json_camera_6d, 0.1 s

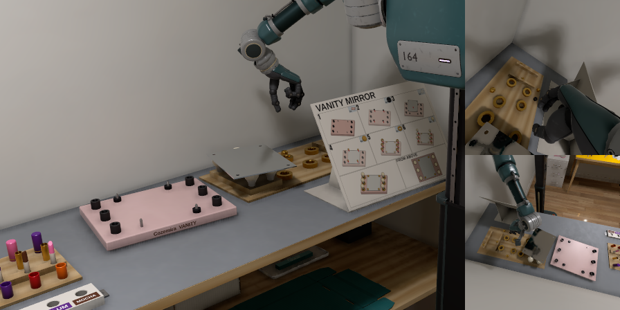R 156 -144 1802, 6 94 33, 90 -19 38, 32, tips 15 23 125, 24 71 125, 6 70 125, -10 40 66, -22 39 59. Base. Camera 677, -7 -94 -32
{"arm": {"position": [0.156, -0.144, 1.802], "rotation": [-0.425, -0.271, 0.864, 0.903, -0.193, 0.384], "gripper": 0.032, "thumb": [0.015, 0.023, 0.125], "index": [0.024, 0.071, 0.125], "middle": [0.006, 0.070, 0.125], "ring": [-0.010, 0.040, 0.066], "little": [-0.022, 0.039, 0.059]}, "base": [0.000, 0.000, 0.000]}

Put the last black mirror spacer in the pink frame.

{"arm": {"position": [0.216, -0.137, 1.818], "rotation": [-0.202, -0.300, 0.932, 0.977, -0.125, 0.171], "gripper": 0.032, "thumb": [0.015, 0.023, 0.124], "index": [0.024, 0.070, 0.125], "middle": [0.006, 0.070, 0.125], "ring": [-0.010, 0.040, 0.066], "little": [-0.021, 0.039, 0.060]}, "base": [0.000, 0.000, 0.000]}
